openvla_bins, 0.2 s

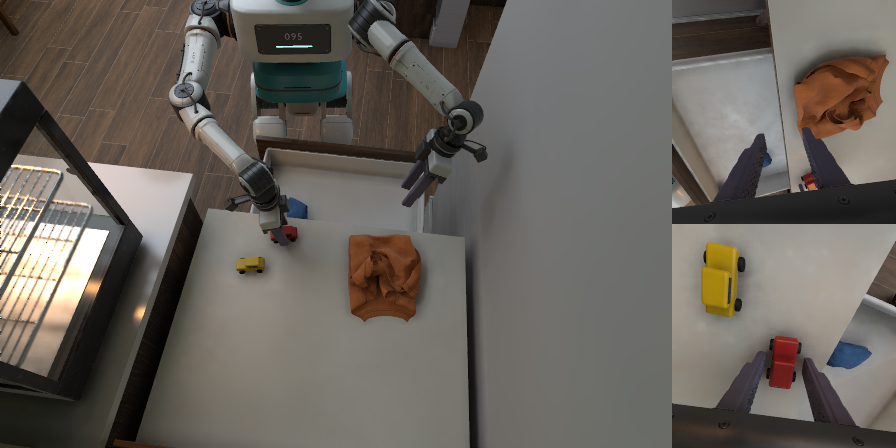R -145 22 1224, 13 47 87, -11 -87 49, 52. L 184 -78 1140, -36 58 73, -8 77 -64, 50. Base. Camera 1829, 1 -50 -87

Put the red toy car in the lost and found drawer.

128 128 128 128 128 128 104 128 128 128 128 128 128 100 128 128 128
